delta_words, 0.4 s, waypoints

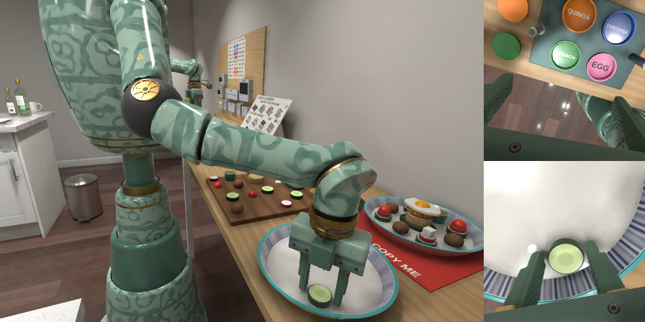R 140 331 319, 0 100 0, 84 0 -54, 46. L -229 166 1241, 0 100 0, 44 0 -90, 110. Base. Camera 357, 1 32 95, 100 -2 0

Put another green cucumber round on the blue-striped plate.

R right 6 up 43 away 53 cw 5 L right 0 B500500500
